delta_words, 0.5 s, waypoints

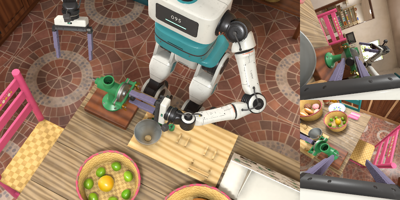R -327 1385 992, -2 87 -50, -99 5 13, 128. L -86 1500 856, -89 2 46, 7 -98 16, 41. Base. Camera 1664, -1 87 49, 100 1 0

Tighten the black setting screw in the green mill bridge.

R right 0 L right 1 near 1 tipnear 28 tipleft 15 close 40 B500500500
